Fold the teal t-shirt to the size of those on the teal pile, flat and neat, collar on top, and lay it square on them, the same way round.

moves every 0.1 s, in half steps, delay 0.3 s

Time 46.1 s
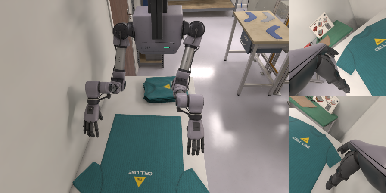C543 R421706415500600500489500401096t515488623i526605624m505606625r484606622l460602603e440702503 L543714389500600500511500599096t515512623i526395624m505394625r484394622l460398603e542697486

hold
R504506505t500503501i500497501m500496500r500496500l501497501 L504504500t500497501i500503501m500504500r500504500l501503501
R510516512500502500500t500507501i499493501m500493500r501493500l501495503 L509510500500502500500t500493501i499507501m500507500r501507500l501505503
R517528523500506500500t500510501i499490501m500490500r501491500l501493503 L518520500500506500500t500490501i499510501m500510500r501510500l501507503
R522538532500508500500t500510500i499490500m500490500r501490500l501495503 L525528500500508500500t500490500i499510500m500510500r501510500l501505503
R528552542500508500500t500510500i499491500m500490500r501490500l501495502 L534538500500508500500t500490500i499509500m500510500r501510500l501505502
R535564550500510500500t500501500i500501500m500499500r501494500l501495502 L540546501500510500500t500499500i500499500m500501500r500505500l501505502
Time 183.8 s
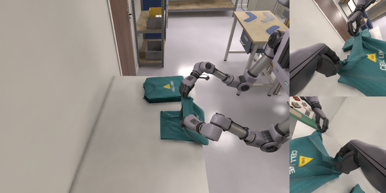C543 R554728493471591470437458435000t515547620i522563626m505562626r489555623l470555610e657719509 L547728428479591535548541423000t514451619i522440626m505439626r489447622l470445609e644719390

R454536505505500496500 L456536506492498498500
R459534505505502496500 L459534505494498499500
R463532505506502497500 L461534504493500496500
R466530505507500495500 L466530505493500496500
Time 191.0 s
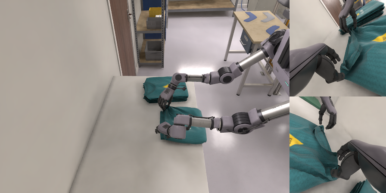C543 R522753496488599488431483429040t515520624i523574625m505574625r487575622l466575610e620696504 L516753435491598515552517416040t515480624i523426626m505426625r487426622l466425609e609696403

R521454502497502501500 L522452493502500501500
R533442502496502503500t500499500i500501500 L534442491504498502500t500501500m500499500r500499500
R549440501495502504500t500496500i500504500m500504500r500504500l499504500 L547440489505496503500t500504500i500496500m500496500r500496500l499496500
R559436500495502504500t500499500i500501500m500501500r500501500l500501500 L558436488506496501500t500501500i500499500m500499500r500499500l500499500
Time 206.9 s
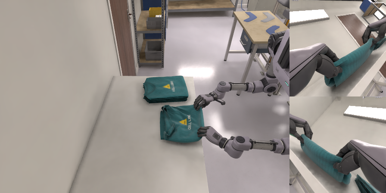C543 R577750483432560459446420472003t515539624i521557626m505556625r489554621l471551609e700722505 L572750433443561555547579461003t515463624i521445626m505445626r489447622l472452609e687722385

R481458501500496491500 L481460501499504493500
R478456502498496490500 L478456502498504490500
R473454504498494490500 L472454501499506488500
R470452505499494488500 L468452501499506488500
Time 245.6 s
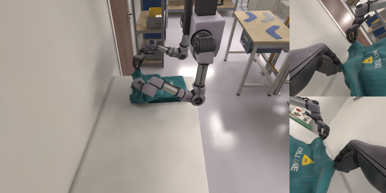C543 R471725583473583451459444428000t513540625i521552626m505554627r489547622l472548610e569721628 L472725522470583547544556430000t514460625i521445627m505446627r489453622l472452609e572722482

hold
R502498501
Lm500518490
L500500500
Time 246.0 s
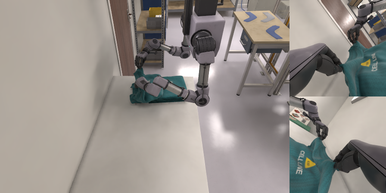C543 R476723583471581449459441430000t513540625i521552626m505554627r489547622l472548610e575721631 L477723522468581549545558432000t514460625i521445627m505446627r489453622l472452609e578721479

hold
hold
hold
L502500501
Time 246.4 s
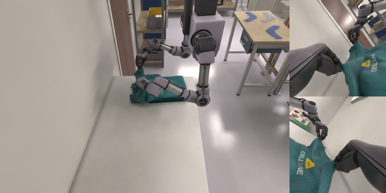C543 R476723583471581449459441431000t513540625i521552626m505554627r489547622l472548610e575721632 L477723522468581549545559432000t514460625i521445627m505446627r489453622l472452609e579721479

hold
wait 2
B499500500
B494500500
B484500500
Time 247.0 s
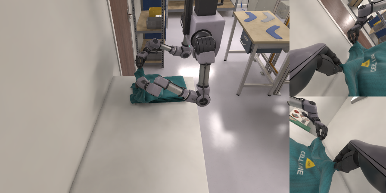C543 R476723583471581449459441431000t513540625i521552626m505554627r489547622l472548610e575721632 L478723522468581549545559432000t514460625i521445627m505446627r489453622l472452609e579721479

R504502500 B472500500
R507504499500502500500 B462500501
L504502500 B452499501
R503500499 B444499501
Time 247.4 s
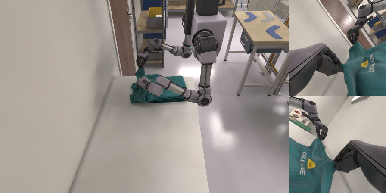C543 R480722583471581449459441430000t513540625i521552626m505554627r489547622l472548610e578721632 L481722522468581549544559432000t514460625i521445627m505446627r489453622l472452609e582721479

B439500500
B434500500
B434500501
B434499501
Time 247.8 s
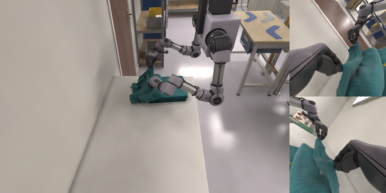C543 R501723584470581449459441431000t513540625i521552626m505554627r489547622l472548610e597721632 L503723523468581549545559432000t514460625i521445627m505446627r489453622l472452609e601721480

B435499501
B439499500
B447500500
B455500501
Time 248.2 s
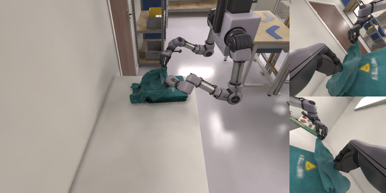C543 R530723584470581449459441431000t513540625i521552626m505554627r489547622l472548610e626721633 L532723523468581549545559432000t514460625i521445627m505446627r489453622l472452609e630721481

B464500501
B475500500
B486500500
hold
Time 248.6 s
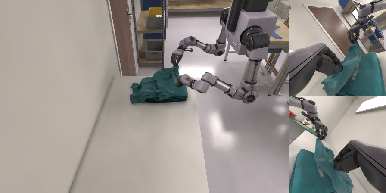C543 R552723585471581449459441431000t513540625i521552626m505554627r489547622l472548610e650721633 L555723524468581549545559433000t514460625i521445627m505446627r489453622l472452609e654721482

hold
hold
hold
hold
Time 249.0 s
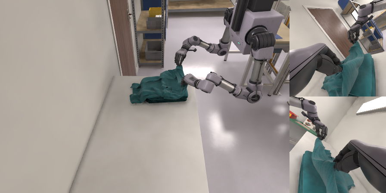C543 R558723585471581449459441431000t513540625i521552626m505554627r489547622l472548610e657721634 L560723524468581549545559433000t514460625i521445627m505446627r489453622l472452609e661721482

hold
hold
hold
hold
hold
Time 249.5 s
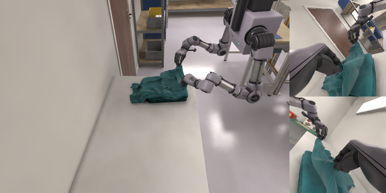C543 R557723585471581449459441431000t513540625i521552626m505554627r489547622l472548610e657721634 L560723524468581549545559433000t514460625i521445627m505446627r489453622l472452609e661721482

hold
B499500500
B491500500
B478500499
B462500499
B451501499
B443501499
B440501499
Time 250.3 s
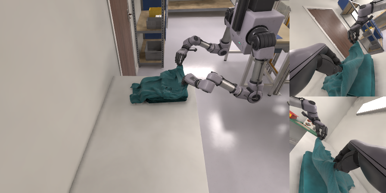C543 R560722585470581449459441431000t513540625i521552626m505554627r489547622l472548610e661721634 L562722524468581549545559433000t514460625i521445627m505446627r489453622l472452609e665721482

B441500499
B450500499
B461500499
B474501499
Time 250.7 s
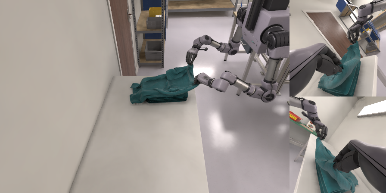C543 R584723586470581449459441431000t513540625i521552626m505554627r489547622l472548610e684721634 L586723525468581549545559432000t514460625i521445627m505446627r489453622l472452609e688721482

B488501500
hold
hold
hold
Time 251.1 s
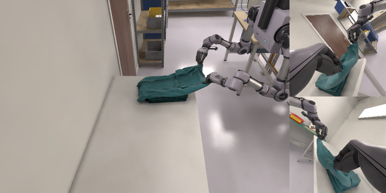C543 R603723587470581449458441431000t513540625i521552626m505554627r489547622l472548610e702721635 L605723526468581549545559432000t514460625i521445627m505446627r489453622l472452609e706721483

hold
hold
hold
hold
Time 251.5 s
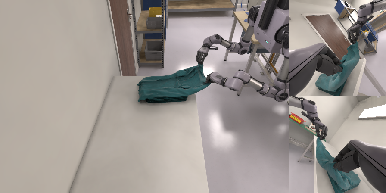C543 R603723586470581449458441431000t513540625i521552626m505554627r489547622l472548610e703721634 L605723526468581549545559432000t514460625i521445627m505446627r489453622l472452609e706721483

hold
hold
hold
hold
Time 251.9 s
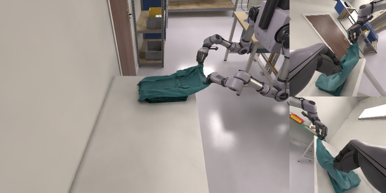C543 R603723586470581449458441431000t513540625i521552626m505554627r489547622l472548610e703721634 L605723525468581549545559432000t514460625i521445627m505446627r489453622l472452609e706721483

hold
R491500500 L491500500
R480500499 L480500499
R473500499 L473500499
R471500498 L471500498
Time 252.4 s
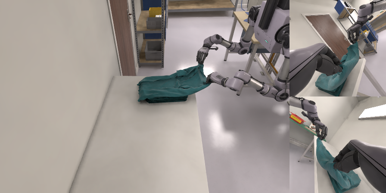C543 R603723586470581449458441431000t513540625i521552626m505554627r489547622l472548610e703721634 L605723525468581549545559432000t514460625i521445627m505446627r489453622l472452609e706721483

R469502499503500499500 L469502499498500499500
R464504499 L464504499
R458504498 L458504498
R455506499 L455506499498498499500
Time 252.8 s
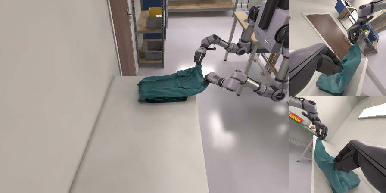C543 R598723586471581449458441431000t513540625i521552626m505554627r489547622l472548610e698721633 L599723525468581549545559432000t514460625i521445627m505446627r489453622l472452609e701721484

R452508497503500499500 L451508499
R447510497 L446510499498500499500
R445510498503500499500 L445512498498500499500
R445514498503500499500 L444514500496500500500
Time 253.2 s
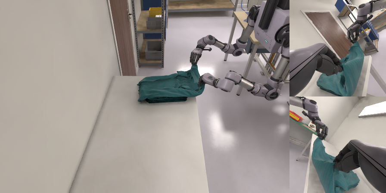C543 R589725586471582450458442430000t513540625i521552626m505554627r489547622l472548610e689721629 L590724525469582548545557432000t514460625i521445627m505446627r489453622l472452609e693721487

R445516498504500500500 L444516500
R445518498505500498500 L444518500496498498500
R447522497 L448522500496498498500
R452524497503502499500 L453524500496500498500
